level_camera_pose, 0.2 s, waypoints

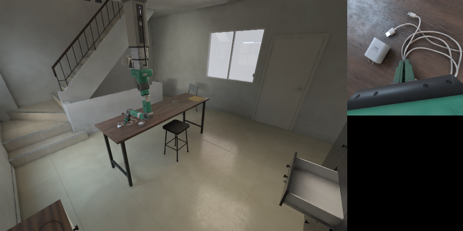R -698 989 1794, -43 90 3, 7 0 100, 3. Base. Camera 1864, 0 43 90, 100 1 0
R326747699457590503507500600003 B500500500

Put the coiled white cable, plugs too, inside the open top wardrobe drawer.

R325731699457590503507500600001
